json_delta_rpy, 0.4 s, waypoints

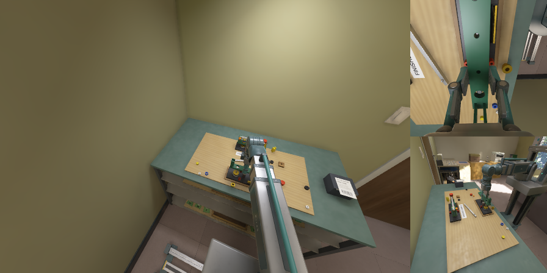R 568 147 122, 0 0 -100, -100 -1 0, 33. Base. Camera 32 201 844, 68 27 -69, 37 -93 0

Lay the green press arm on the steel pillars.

{"arm": {"position": {"x": 0.0, "y": 0.0, "z": -26.0}, "rotation": {"roll": -0.2, "pitch": 0.4, "yaw": 0.0}, "grip": 0.00}, "base": {"forward": 0.0, "left": 0.2, "turn_left": 0.0}}
